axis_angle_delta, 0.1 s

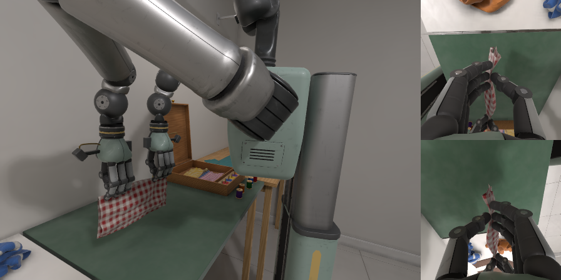R 366 8 200, 0 1 -100, -92 39 0, 0, tips 0 -9 144, 23 7 146, 0 8 146, -23 7 146. L 426 159 199, 0 0 -100, 92 -39 0, 0, tips 0 8 144, 23 -6 146, 0 -9 146, -23 -6 146. Base. Camera 99 631 437, 15 -98 -16, -99 -16 5

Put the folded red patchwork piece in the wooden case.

right position: 0.0 0.0 0.7; rotation: 0.10 0.72 0.68 0.2; thumb: 0.0 0.3 -0.1; index: 0.0 0.0 0.0; middle: 0.0 -0.6 -0.3; ring: 0.0 0.0 0.0
left position: 0.0 -0.1 0.8; rotation: -0.26 0.29 0.92 0.2; thumb: 0.0 -0.2 -0.1; index: 0.0 0.0 -0.1; middle: 0.0 0.6 -0.3; ring: 0.0 0.0 0.0
base: 0.0 0.0 0.0
